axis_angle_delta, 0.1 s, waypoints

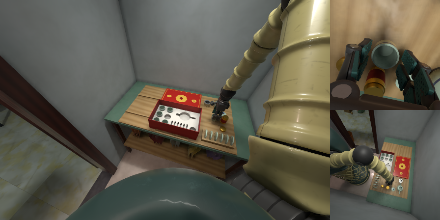R 580 -551 73, 0 0 -100, 85 -53 0, 57. Base. Head -14 47. Camera 129 -22 732, 67 -17 -73, -25 -97 0

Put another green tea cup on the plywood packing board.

position: 0.3 1.1 3.9; rotation: -0.93 -0.37 0.01 0.1
base: 0.0 0.0 0.0
head: 0.2 0.0
